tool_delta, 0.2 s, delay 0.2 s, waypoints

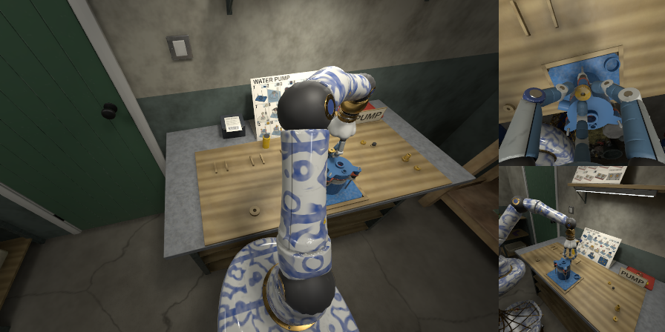R 313 534 528, 0 100 1, 87 0 -48, 30, tips 0 -22 147, 22 12 147, -18 11 146. Base. Camera 704, 0 77 64, 100 0 0

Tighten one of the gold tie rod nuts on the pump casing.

R500501500500500397499i499499500m498501500 B500499500
